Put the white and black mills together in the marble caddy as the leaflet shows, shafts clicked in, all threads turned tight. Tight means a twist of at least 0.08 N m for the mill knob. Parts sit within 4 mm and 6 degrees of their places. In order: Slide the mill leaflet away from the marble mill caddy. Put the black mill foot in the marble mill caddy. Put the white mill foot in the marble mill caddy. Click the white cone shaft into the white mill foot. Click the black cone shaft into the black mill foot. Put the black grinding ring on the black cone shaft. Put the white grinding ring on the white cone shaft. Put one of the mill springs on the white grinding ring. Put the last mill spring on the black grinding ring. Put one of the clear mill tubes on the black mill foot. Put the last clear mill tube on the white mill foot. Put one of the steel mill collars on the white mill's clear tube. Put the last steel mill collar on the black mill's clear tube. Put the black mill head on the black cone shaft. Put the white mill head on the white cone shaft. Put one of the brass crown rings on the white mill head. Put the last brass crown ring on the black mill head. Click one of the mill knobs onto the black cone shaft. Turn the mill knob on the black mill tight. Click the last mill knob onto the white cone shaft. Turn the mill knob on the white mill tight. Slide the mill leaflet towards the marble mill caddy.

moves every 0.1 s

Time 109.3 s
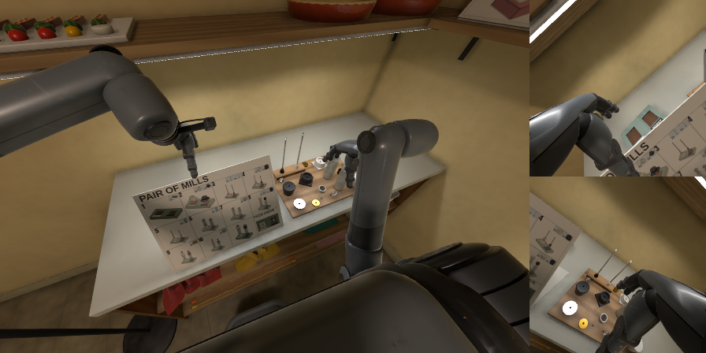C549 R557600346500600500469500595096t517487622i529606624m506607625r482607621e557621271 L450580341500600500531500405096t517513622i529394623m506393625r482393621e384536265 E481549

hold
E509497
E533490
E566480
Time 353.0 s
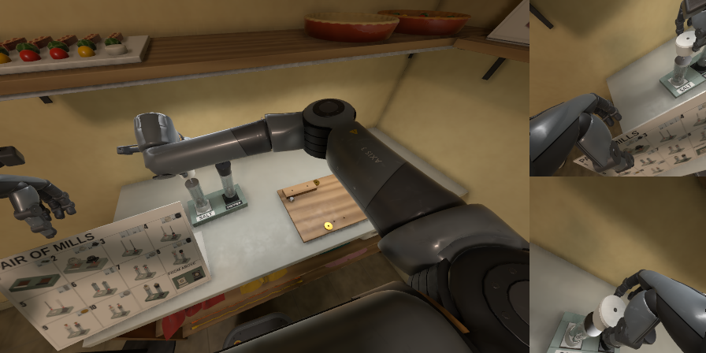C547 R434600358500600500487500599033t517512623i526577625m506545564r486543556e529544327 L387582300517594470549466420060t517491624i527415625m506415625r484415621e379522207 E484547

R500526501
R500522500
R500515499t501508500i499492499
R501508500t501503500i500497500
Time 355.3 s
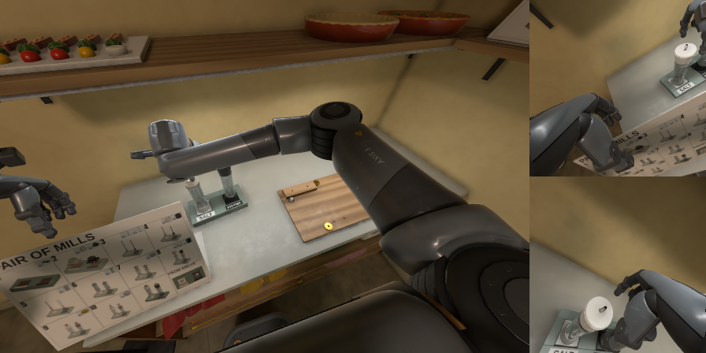C547 R439603360500600500487500599045t517504623i527588625m506544575r487541566e534545328 L388582300517594470549466420060t517491624i527415625m506415625r484415621e379522207 E484547

R509485502
R504491501
hold
hold
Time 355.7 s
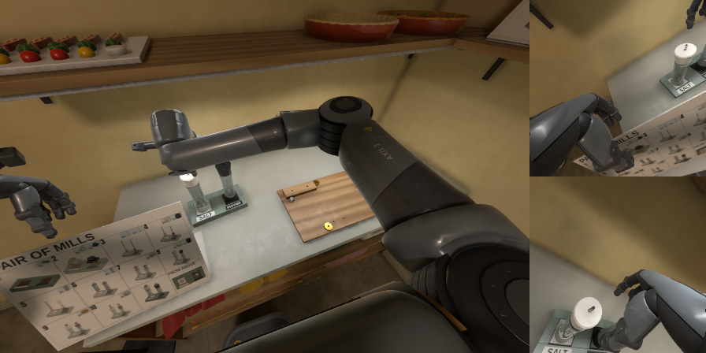C547 R442599360500600500487500599045t517504623i527588625m506544575r487541566e537544329 L387582300517594470549466420060t517491624i527415625m506415625r484415621e379522207 E484547

hold
hold
Rt500498500i500503500
Rt500493500i501509500
Rt500487500i501514500
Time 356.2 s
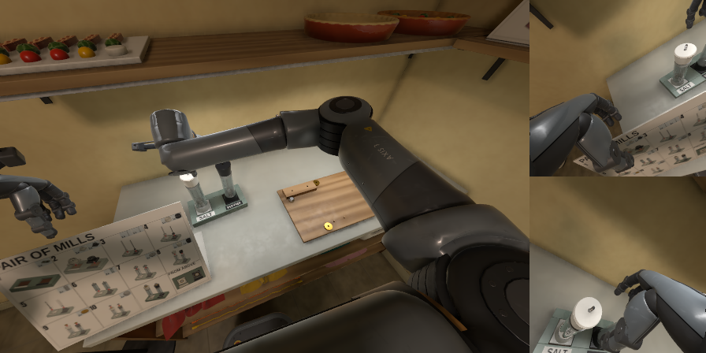C547 R442599360500600500487500599049t517502624i528592625m506544575r487541566e536544329 L387582300517594470550466420060t517491624i527415625m506415625r484415621e379522207 E484547

Rt500486499i501514499
Rt501490498
hold
hold
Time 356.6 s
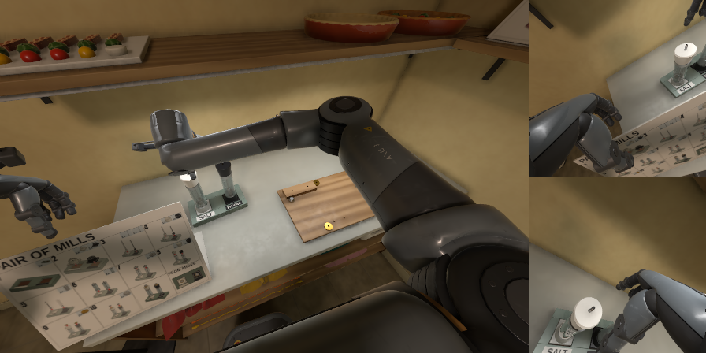C547 R442599360500600500487500599070t517487622i529604624m506544575r487541566e536544329 L387582300517594470549466420060t517491624i527415625m506415625r484415621e379522207 E484547

hold
R508497501500498500500t500506502i500497501e508494501
R517494502500495500500t499512502i499492501
R529496504500491500500t500514502i499489501
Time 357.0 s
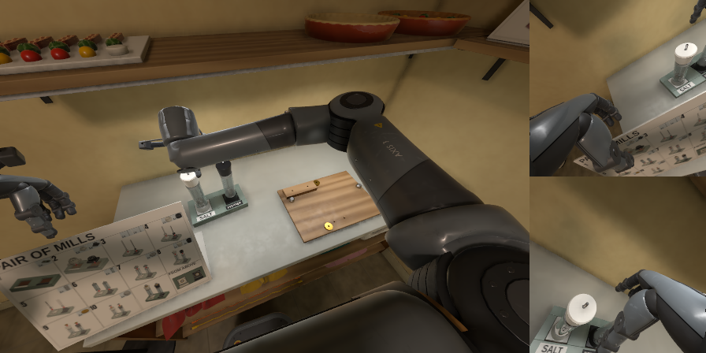C547 R445598361500600500483500599063t517492623i528600626m506544575r487541566e541542329 L388583300518594470549465420060t517491624i527415625m506415625r484415621e379522207 E484547

R539502506500487500500i499490499
R547508507500485500500t500506500
R550512507500484500500i500495493e558499492
R550517507500484500500t499501496i499490486
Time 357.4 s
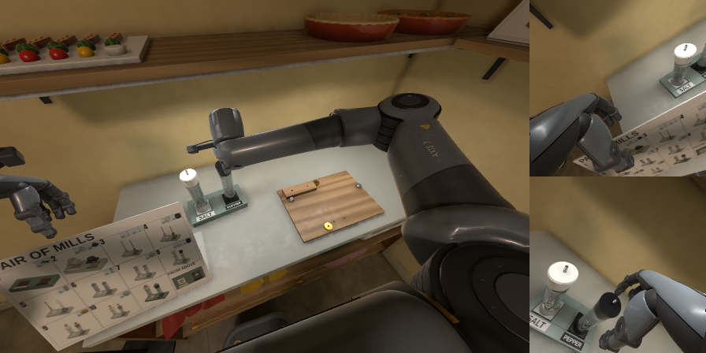C547 R467601364500600501459499591045t517503624i527585621m506544575r487541566e564542328 L387582300517594470549466420060t517491624i527415625m506415625r484415621e379521206 E484547

R548520506499485500500t500506491i499489486
R547523505499486500500t501511484i500495492
R546525504499487500500t501510487i500497497
R546527501499488500500t500502500i500499498e536498479
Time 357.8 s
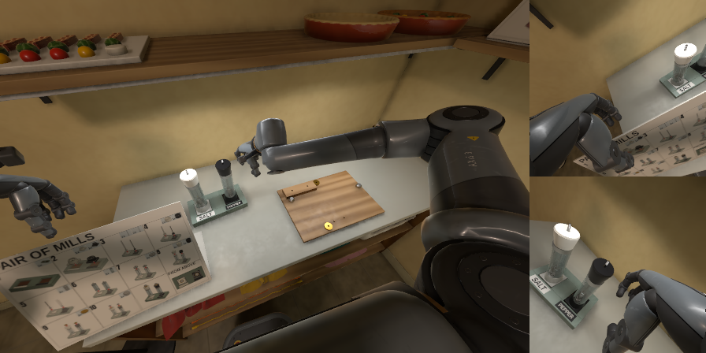C547 R487612365499600500441500581029t518515609i527577610m506544575r487541566e585544320 L387582300517594470549466420060t517491624i527415625m506415625r484415621e379522207 E484547

R545528498500489500500t500500504i500495498m500500498r500500498
R544528494500490500500t499501499i500499500m500501500r500500501
R544529491499491500500t500502497i500498500m500500499r500499500
R543527487500492500500t500498497i500502500m500500501r500500501
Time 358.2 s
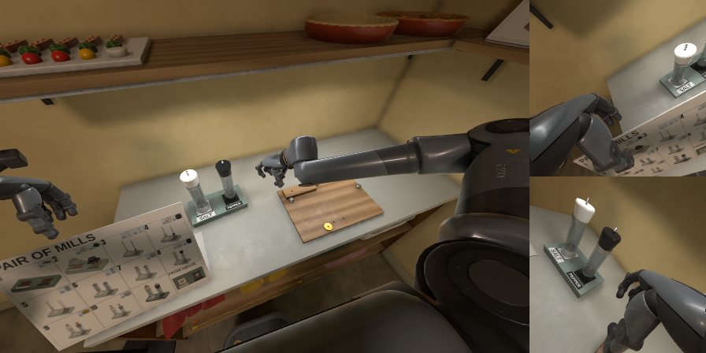C547 R507625362499600500429500571027t517516611i526574609m506544574r487540566e599544310 L387583300517594470549466420060t517491624i527415625m506415625r484415621e379522207 E484547

R544527484500493499500t500501497
R543525482500494499500t500499501i500499500
R543523481500494499500t500501498i500500501
R543523480500494499500t500499500i500499500
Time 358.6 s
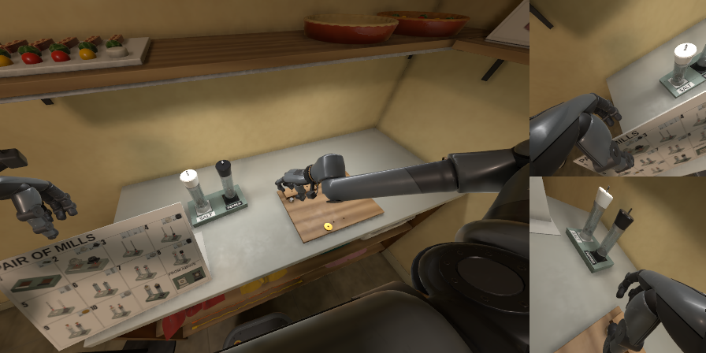C547 R526636354500600500423500564028t517515609i527575609m506544575r487540567e609542298 L387583300517594470549466420060t517491624i527415625m506415625r484415621e379522207 E484547

R543522479500495500500t500503499i500498499m500500499r500500499
R544522479500495500500t500500499i500501500m500500501r500499500
R545521479500495499500t500501500i500499500m500500499r500500499
R544521480500496499500t500501499i500502501m500500501r500500501
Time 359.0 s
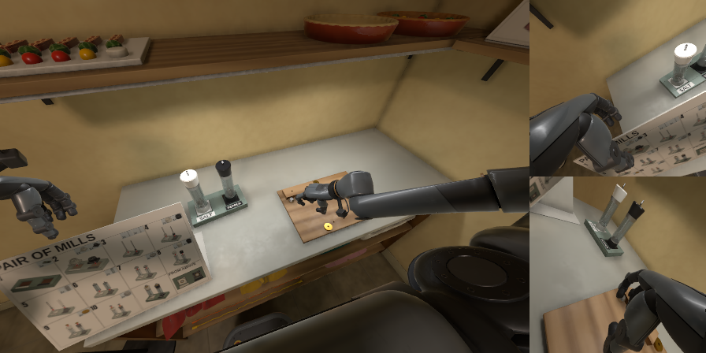C547 R545645345500600501418500558026t517516609i526574609m506544574r487540566e615539288 L387583300517594470549466420060t517491624i527415625m506415625r484415621e379522207 E484547

R544521481500497500500i500501500
R540520484500497500500
R534518487499498500500
R524515492
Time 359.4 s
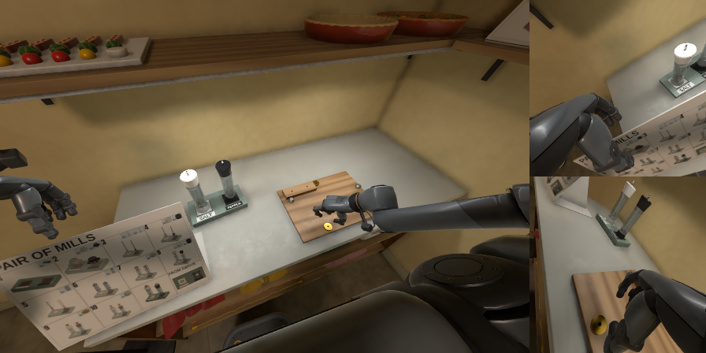C547 R562653339500600500416500555026t518517608i527575609m506544575r487540567e617538281 L387583300517594470550466420060t517491624i527415625m506415625r484415621e379522207 E484547

R514511497
R506507499
hold
hold
hold
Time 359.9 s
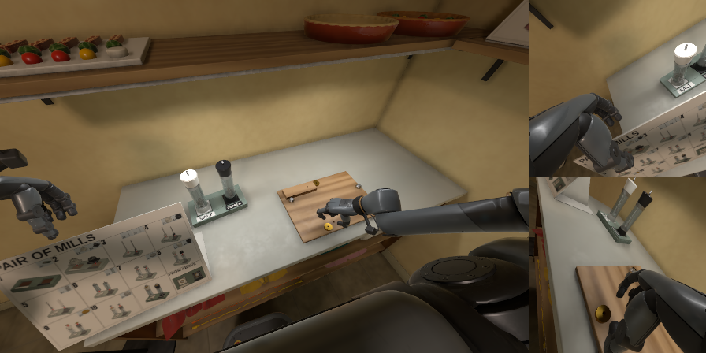C547 R564655338500600500416500555026t518517608i527575609m506544575r487540567e618540280 L387583300517594470550466420060t517491624i527415625m506415625r484415621e379522207 E484547

R499501499
R499503499
R499505499
R499506499
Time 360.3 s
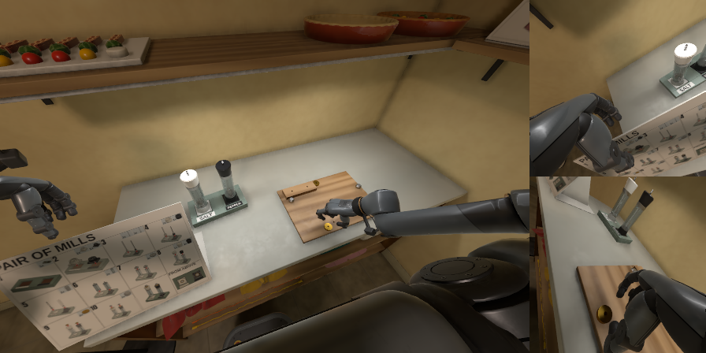C547 R564657338500600500416500555026t518517608i527575609m506544575r487540567e618541280 L387583300517594470550466420060t517491624i527415625m506415625r484415621e379522207 E484547

R499505499
R499505500
R499505499
R499505499
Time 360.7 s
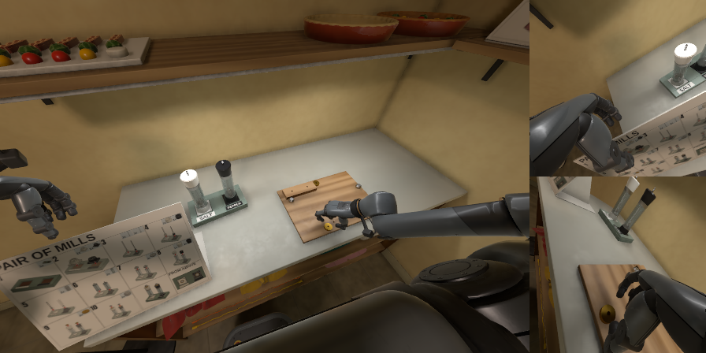C547 R563659337500600500416500555026t518517608i527575609m506544575r487540567e618543280 L387583300517594470549466420060t517491624i527415625m506415625r484415621e379522207 E484547

R500505500
R500506500
R499506500
R500506500
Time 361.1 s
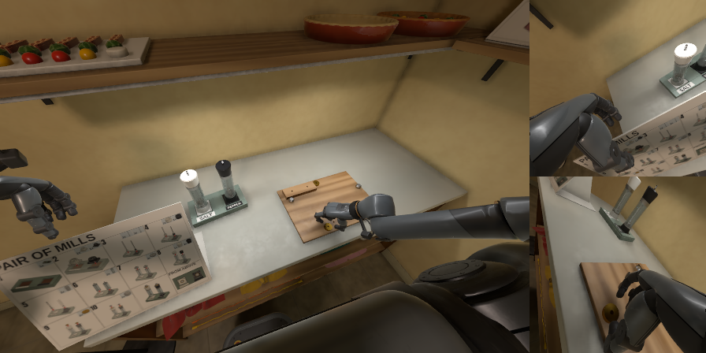C547 R563661338500600500416500555026t518517608i527575609m506544575r487540567e619546280 L387583300517594470549466420060t517491624i527415625m506415625r484415621e379522207 E484547

R501505500
R500505500
R500505500
R500504500
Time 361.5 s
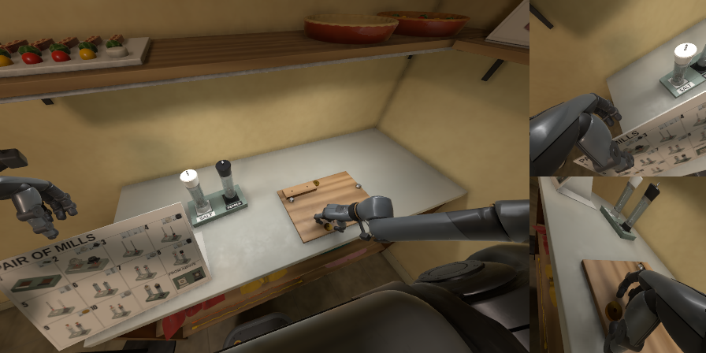C547 R563664337500600500416500555026t518517608i527575609m506544575r487540567e619548280 L387583300517594470549466420060t517491624i527415625m506415625r484415621e379522207 E484547

R500503500
R500503500
R500502500
R500502500
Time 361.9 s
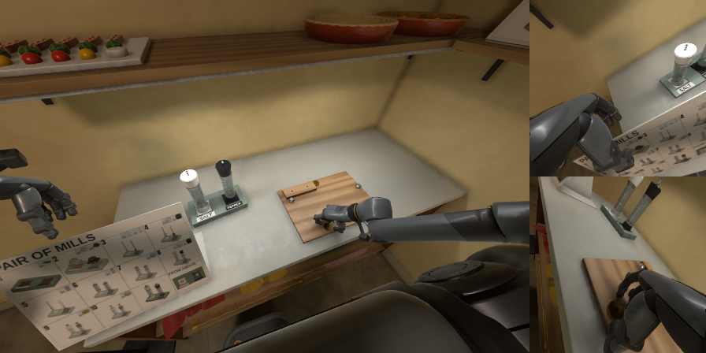C547 R563665337500600500416500555026t518517608i527575609m506544575r487540567e619550280 L387583300517594470550466420060t517491624i527415625m506415625r484415621e379522207 E484547

R500502500
R500502500
R500500500
hold
R500500500
hold
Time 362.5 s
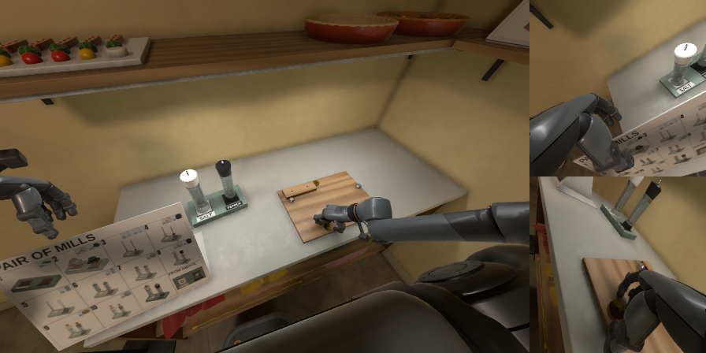C547 R563665338500600500416500555026t518517608i527575609m506544575r487540567e619550280 L387583300517594470550466420060t517491624i527415625m506415625r484415621e379522207 E484547

hold
Ri500501501
Rt500505500i500495500
hold
Ri500495500
Rt500502500i500495500
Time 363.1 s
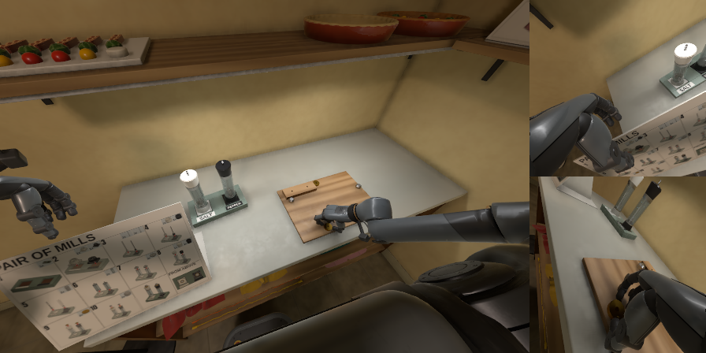C547 R563666337500600500416500555019t518522608i526570609m506544575r487540567e619550280 L387583300517594470549466420060t517491624i527415625m506415625r484415621e379522207 E484547

Rt500502500i500495500
Rt500502500i500495500
Ri500500501
Rt500501499i500499499m500500499r500500499
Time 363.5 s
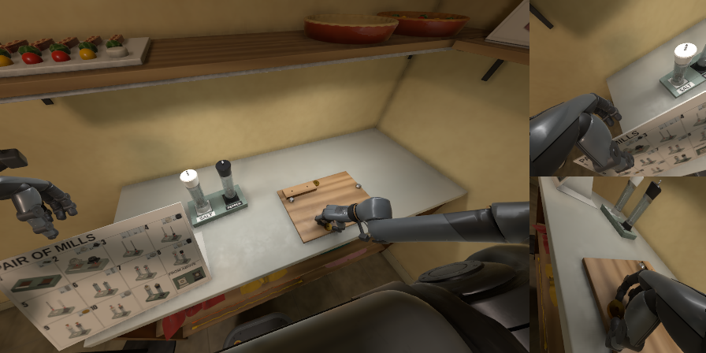C547 R563665338500600500416500555016t517523608i526567609m506544575r487540567e619550280 L387583300517594470549466420060t517491624i527415625m506415625r484415621e379522207 E484547

R500501500t500502499i500497498m500500497r500500497
hold
Rt500503499i499496499m500500497r500500497
R500501500m500500497r500500497
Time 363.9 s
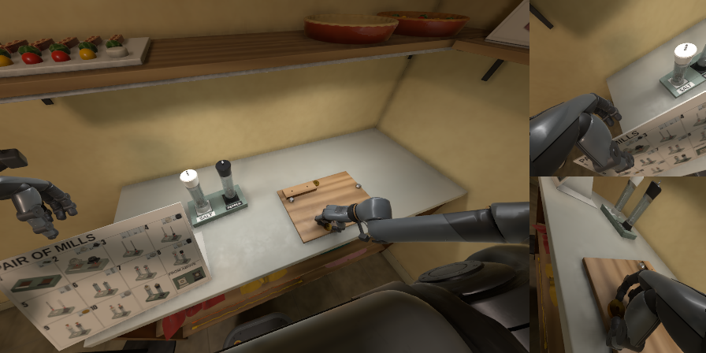C547 R563666338500600500416500555014t517524607i526566608m506544572r487540563e619550280 L387583300517594470550466420060t517491624i527415625m506415625r484415621e379522207 E484547

Rm500500497r500500497
Ri500496499m500500497r500500497
hold
Rm500500497r500501498
hold
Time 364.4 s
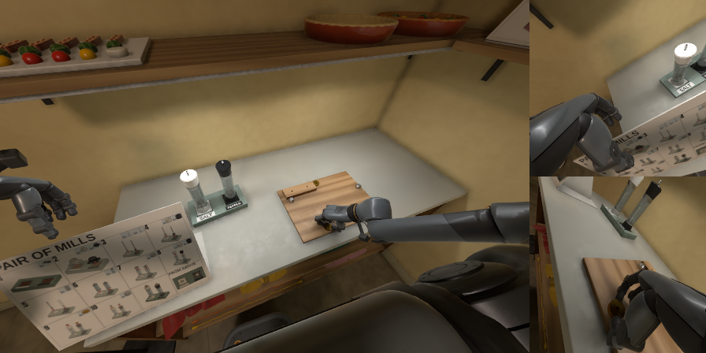C547 R563666338500600500416500555014t517525607i526566609m506544568r487541560e619550280 L387583300517594470549466420060t517491624i527415625m506415625r484415621e379522207 E484547

hold
R500498500m500500498r500501499
R500494500
R500491500
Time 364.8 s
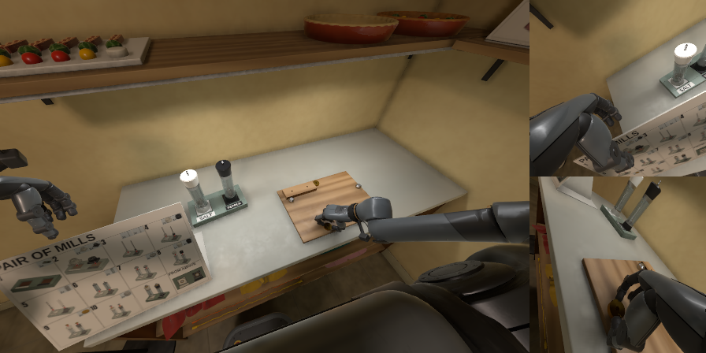C547 R563665337500600500416500555014t517525607i526566609m506544566r487542559e619549280 L387583300517594470550466420060t517491624i527415625m506415625r484415621e379522207 E484547

R499490500
R491488503
R482485508500501500500
R471482512
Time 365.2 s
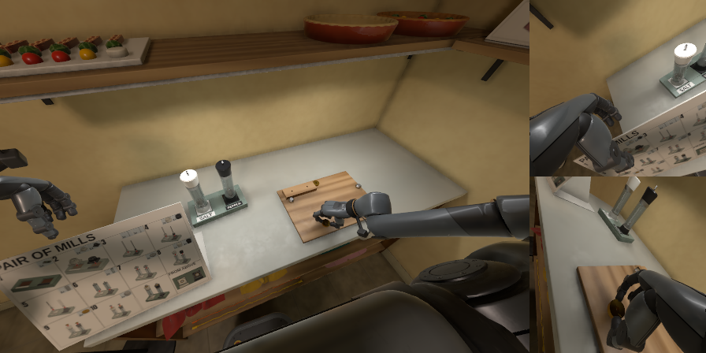C547 R560660339500600500416500555014t517525607i526566609m506544565r487542558e618546281 L387583300517594470550466420060t517491624i527415625m506415625r484415621e379522207 E484547

R461480515500501500500
R454479515500500500500
R452478513500499500500
R452477512500498500500
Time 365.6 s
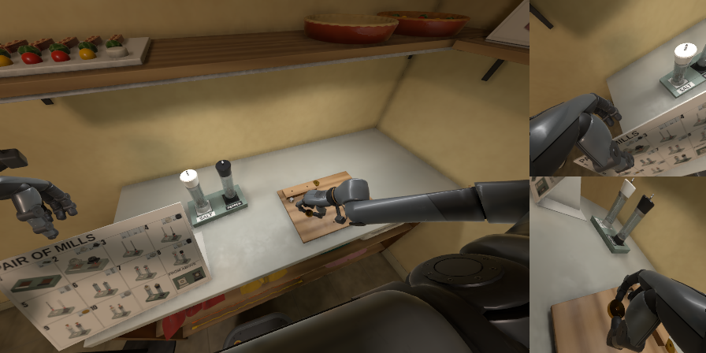C547 R540650345500600500417500555014t517525607i526566609m506544565r487542558e615548288 L387583300517594470550466420060t517491624i527415625m506415625r484415621e379522207 E484547

R452475511500497500500
R453474509500496501500
R453474507500496501500
R453473505500496500500
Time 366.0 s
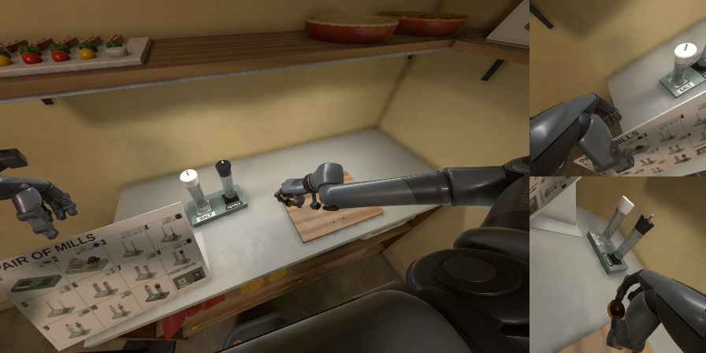C547 R519639349500600500414500551014t517525607i526566609m506544565r487542558e610551297 L387583300517594470550466420060t517491624i527415625m506415625r484415621e379522207 E484547

R453473504500496500500
R453472504500496501500
R453472504500496501500
R453472503499496500500
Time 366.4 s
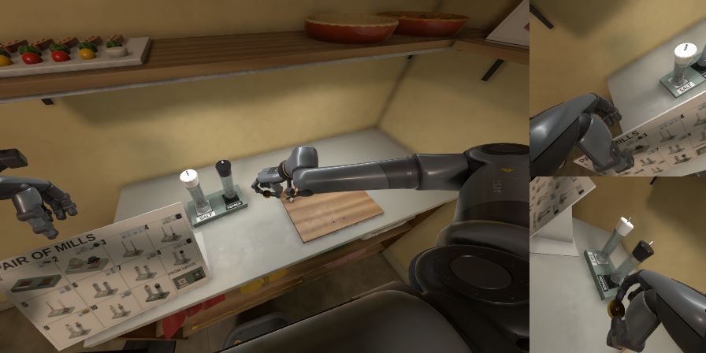C547 R501629351500600500411500546014t517525607i526566609m506544565r487542558e601554308 L387583300517594470550466420060t517491624i527415625m506415625r484415621e379522207 E484547

R453472503499497500500
R453473504500497500500e467500525
R452473504e465496524
R453474506500498501500
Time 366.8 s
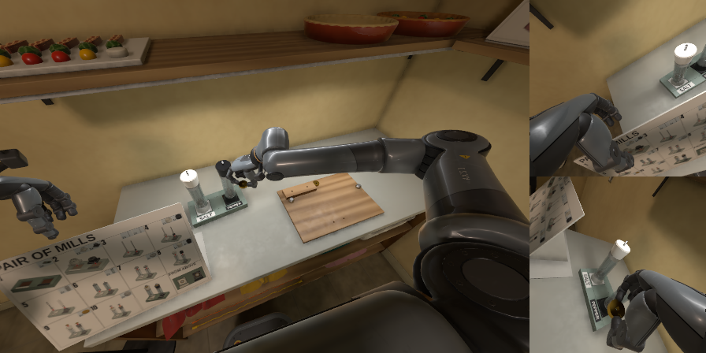C547 R478616353500600499409501541014t517525607i526566609m506544565r487542558e586554319 L387583300517594470550466420060t517491624i527415625m506415625r484415621e379522207 E484547

R453475508
R452476510
R452478512501500500500
R453480515
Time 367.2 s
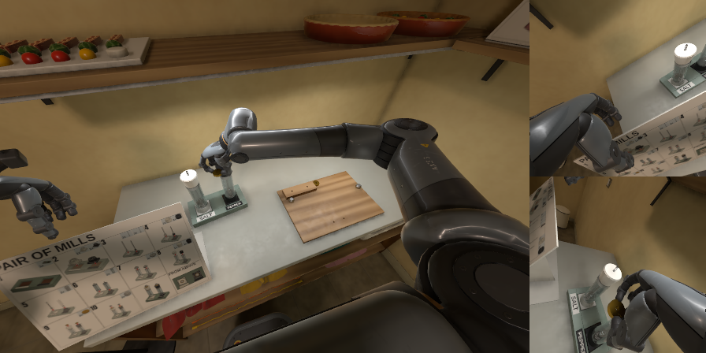C547 R460607357500600498408501540014t517525607i526566609m506544565r487542558e567553327 L387583300517594470550466420060t517491624i527415625m506415625r484415621e379522207 E484547

R453482517
R457488517501499501500
R463495515t502502499i500495498
R476503507e473499500
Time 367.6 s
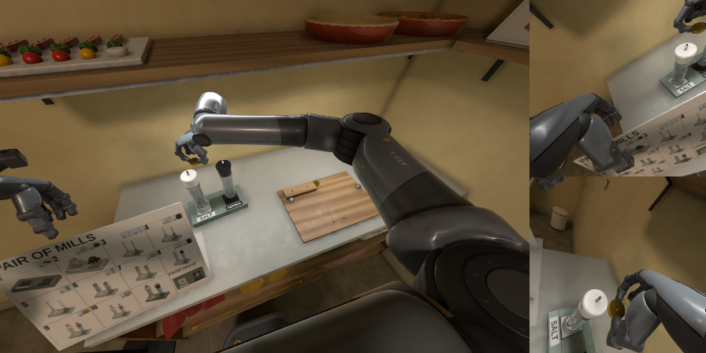C547 R438600365500600499408501539014t517525607i526566609m506544565r487542558e547552329 L388583300517594470550466420060t517491624i527415625m506415625r484415621e379522207 E484547

R488509500
R496507499
hold
hold
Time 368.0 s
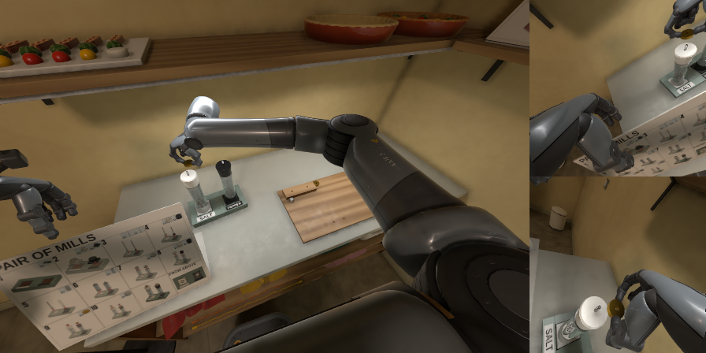C547 R434603365500600500408500539014t518525608i526566609m506544565r487542558e543552329 L387583300517594470550466420060t517491624i527415625m506415625r484415621e379522207 E484547

hold
hold
R500500499
R500500497
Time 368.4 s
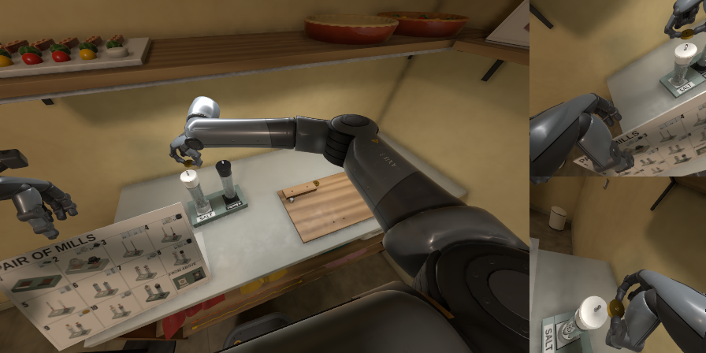C547 R434603364499600500408500539014t518525608i526566609m506544565r487542558e543553329 L388583300517594470549466420060t517491624i527415625m506415625r484415621e379522207 E484547

R500501495
R500501495
R499501495
R499501494
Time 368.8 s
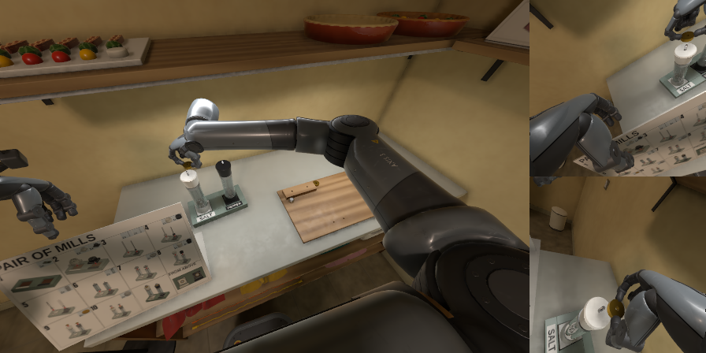C547 R434603363499600500408500539014t518525608i526566609m506544565r487542558e543553329 L387583300517594470549466420060t517491624i527415625m506415625r484415621e379522207 E484547

R499501494
R499500494
R499500494
R499501495
